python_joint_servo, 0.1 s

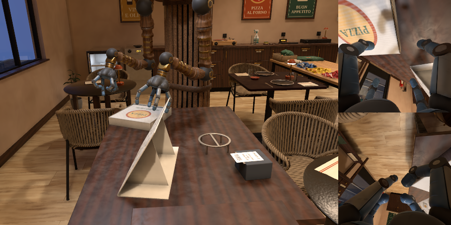R joints -28 -21 30 132 14 -86 -75, 500 -274 143, 44 8 -89, 14 98 16, 15, tips 0 0 179, 34 0 132, 0 34 132, -34 0 132. L joints -2 -13 -3 129 2 -92 -35, 522 183 143, 41 -8 -91, -68 64 -36, 158, tips 0 92 179, 85 0 179, 0 -86 179, -88 0 179. Torso joints 523. Base. Camera 1626 1171 624, -74 -58 -33, -61 79 -2
right.servo_j([-0.493, -0.365, 0.521, 2.300, 0.241, -1.506, -1.312])
right.gripper.move(0.015)
right.move_thumb(0.000, 0.000, 0.179)
right.move_index(0.034, 0.000, 0.132)
right.move_middle(0.000, 0.034, 0.132)
right.move_ring(-0.034, 0.000, 0.132)
left.servo_j([-0.035, -0.229, -0.061, 2.254, 0.032, -1.601, -0.614])
left.gripper.move(0.158)
left.move_thumb(0.000, 0.092, 0.179)
left.move_index(0.085, 0.000, 0.179)
left.move_middle(0.000, -0.086, 0.179)
left.move_ring(-0.088, 0.000, 0.179)
torso.move(0.523)
base.move(0.000, 0.000, 0.000)

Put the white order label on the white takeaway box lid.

right.servo_j([-0.493, -0.365, 0.521, 2.300, 0.240, -1.507, -1.312])
right.move_ring(-0.034, 0.000, 0.133)
left.servo_j([0.012, -0.271, -0.015, 2.297, 0.021, -1.632, -0.575])
left.gripper.move(0.141)
left.move_thumb(0.000, 0.084, 0.179)
left.move_index(0.073, 0.000, 0.179)
left.move_middle(0.000, -0.074, 0.179)
left.move_ring(-0.077, 0.000, 0.179)
